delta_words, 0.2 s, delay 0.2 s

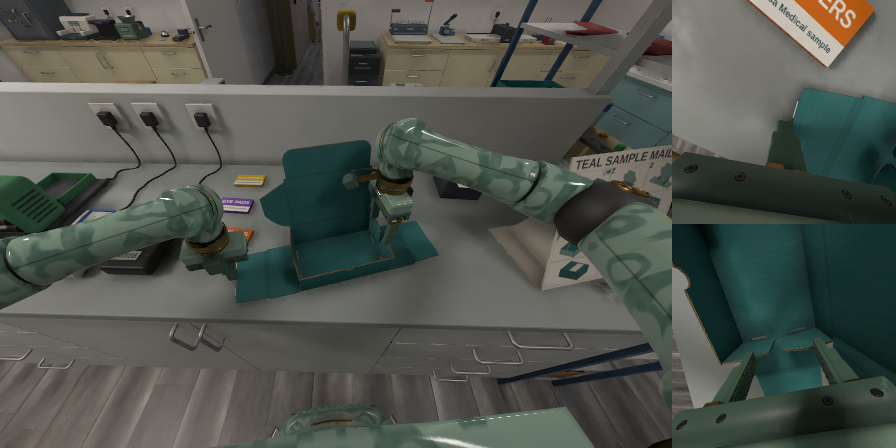R 108 405 352, -3 100 -1, -26 0 97, 73. L -240 465 255, -3 100 0, 96 3 26, 0. Base. Head -5 49. Camera 484, 0 75 66, 100 0 0

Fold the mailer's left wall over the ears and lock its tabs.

R right 2 down 11 tipnear 1 open 1 L right 20 up 34 away 6 tipaway 1 tipright 1 B500500500 E501500
